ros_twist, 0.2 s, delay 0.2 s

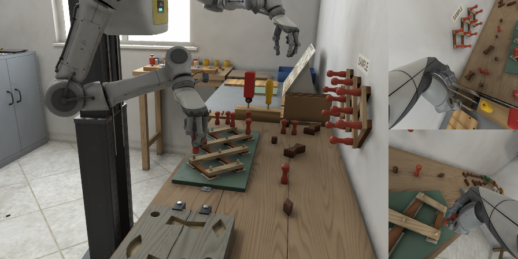R 288 -316 927, -1 -7 -100, 52 -85 5, 6, tips 16 38 135, 25 60 135, 7 61 135, -11 44 69. L 562 249 1108, 0 0 -100, -71 71 0, 46, tips 13 -20 134, 26 -82 135, 6 -81 135, -11 -43 71. Camera 413 -1218 1275, -14 94 -33, 99 14 0

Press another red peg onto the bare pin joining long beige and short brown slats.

right_twist: {linear: {x: -0.008, y: 0.025, z: -0.013}, angular: {x: 0.00, y: 0.00, z: 0.00}}
right_gripper: {position: 0.003}
right_thumb: {thumb_x: 0.000, thumb_y: 0.000, thumb_z: 0.000}
right_index: {index_x: 0.000, index_y: 0.000, index_z: 0.000}
right_middle: {middle_x: 0.000, middle_y: 0.000, middle_z: 0.000}
right_ring: {ring_x: 0.000, ring_y: 0.000, ring_z: 0.000}
left_twist: {linear: {x: 0.000, y: 0.000, z: 0.000}, angular: {x: 0.00, y: 0.00, z: 0.00}}
left_gripper: {position: 0.045}
left_thumb: {thumb_x: 0.000, thumb_y: 0.000, thumb_z: 0.000}
left_index: {index_x: 0.000, index_y: 0.000, index_z: 0.000}
left_middle: {middle_x: 0.000, middle_y: 0.000, middle_z: 0.000}
left_ring: {ring_x: 0.000, ring_y: 0.000, ring_z: 0.000}
